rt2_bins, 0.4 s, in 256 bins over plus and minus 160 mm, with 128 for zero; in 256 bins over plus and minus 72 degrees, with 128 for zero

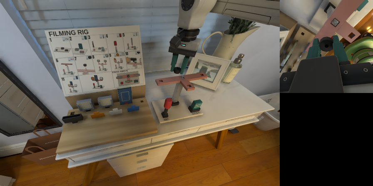R 933 66 1008, -1 0 -100, -43 -90 1, 30. Base. Head 4 44. Camera 524 201 1254, 71 5 -70, 7 -100 0

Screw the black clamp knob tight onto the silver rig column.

0 137 105 117 128 127 125 205 128 128 128 128 128
